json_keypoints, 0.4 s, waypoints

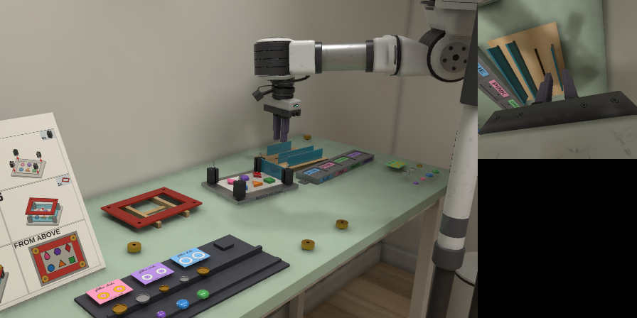R 733 -89 65, 0 0 -100, 99 -14 0, 20. Base. Camera -189 1127 499, 63 -71 -32, -74 -67 3
{"arm": {"points": [733.2, -89.0, 184.9, 713.7, -85.9, 64.9, 753.3, -91.6, 65.0]}, "base": [0.0, 0.0, 0.000]}

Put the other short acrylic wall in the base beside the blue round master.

{"arm": {"points": [733.5, -87.9, 161.5, 714.2, -84.9, 41.5, 753.8, -90.6, 41.6]}, "base": [0.0, 0.3, 0.000]}
